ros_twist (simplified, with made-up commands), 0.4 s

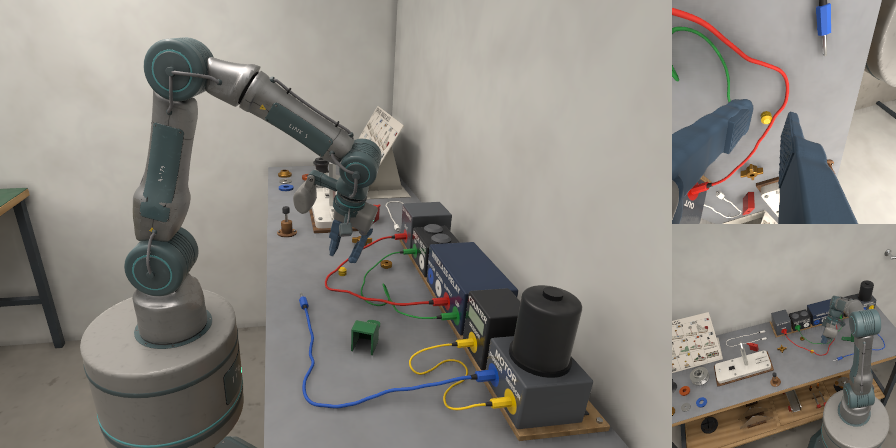R 410 73 104, -20 32 -93, -91 29 29, 34. Base. Camera 425 -893 586, -2 92 -40, 100 2 0

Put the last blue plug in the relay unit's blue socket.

twist: {linear: {x: -0.108, y: -0.175, z: -0.008}, angular: {x: 0.02, y: 0.01, z: 0.93}}
gripper: {position: 0.034}
cmd_vel: {linear: {x: 0.000, y: 0.000}, angular: {z: 0.000}}
